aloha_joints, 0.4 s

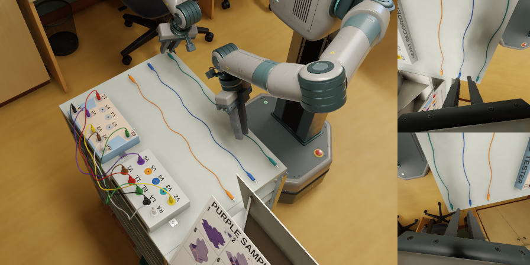R joints 105 30 -118 125 86 -93 22, 489 -238 130, 6 -45 -89, 94 -28 20, 22. L joints 106 26 -119 121 89 -91 21, 503 210 130, 6 45 -89, -94 -28 -20, 22. Torso joints 740. Base. Camera 1055 734 1241, -33 -45 -83, -81 59 0
[1.848, 0.446, -2.076, 2.113, 1.546, -1.583, 0.373, 0.17, 1.829, 0.532, -2.054, 2.187, 1.503, -1.623, 0.376, 0.17, 0.740, 0.000, 0.000, 0.000]

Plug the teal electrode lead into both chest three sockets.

[1.750, 0.362, -2.214, 2.190, 1.526, -1.686, 0.317, 0.17, 1.722, 0.390, -2.178, 2.198, 1.505, -1.732, 0.317, 0.17, 0.740, 0.000, 0.000, 0.000]
